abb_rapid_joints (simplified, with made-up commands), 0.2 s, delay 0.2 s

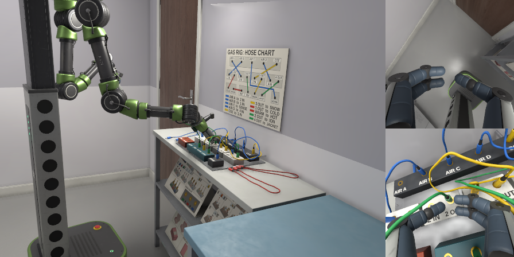R joints 32 6 82 60 -67 52, 611 -409 913, 66 -14 -74, -35 -92 -14, 14, tips 0 -16 129, 12 15 130, -12 16 131. L joints 26 -14 141 27 -109 100, 358 340 1058, 11 33 -94, 48 -84 -24, 16, tips 0 17 130, 12 -16 131, -12 -16 130. Torso joints 744. Base. Camera -301 -1566 1334, 54 80 -24, 83 -55 3
T_ROB_R: MoveAbsJ [31.9,6.3,81.6,60.3,-67.3,51.6], v10, fine, tool0;
T_ROB_R: g_MoveTo 14.4;
T_ROB_R: Set_thumb [0.0,-16.1,129.5];
T_ROB_R: Set_index [11.5,15.1,130.4];
T_ROB_R: Set_middle [-11.5,15.7,130.7];
T_ROB_L: MoveAbsJ [25.8,-14.2,140.5,27.2,-109.4,100.2], v10, fine, tool0;
T_ROB_L: g_MoveTo 16.1;
T_ROB_L: Set_thumb [0.0,17.1,129.8];
T_ROB_L: Set_index [11.5,-16.0,130.7];
T_ROB_L: Set_middle [-11.5,-16.1,130.5];
Set_torso [743.7];
Set_base [0.0,0.0,0.0];

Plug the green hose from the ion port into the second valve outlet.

T_ROB_R: MoveAbsJ [31.2,7.7,79.8,60.7,-66.3,51.0], v40, fine, tool0;
T_ROB_R: g_MoveTo 13.6;
T_ROB_R: Set_thumb [0.0,-15.7,129.5];
T_ROB_R: Set_index [11.5,15.0,130.5];
T_ROB_R: Set_middle [-11.5,15.6,130.6];
T_ROB_L: MoveAbsJ [25.8,-14.3,140.6,27.2,-109.4,100.2], v10, fine, tool0;
T_ROB_L: Set_thumb [0.0,17.6,130.0];
T_ROB_L: Set_index [11.5,-15.5,131.1];
T_ROB_L: Set_middle [-11.5,-15.3,130.9];
Set_base [0.1,0.0,0.0];
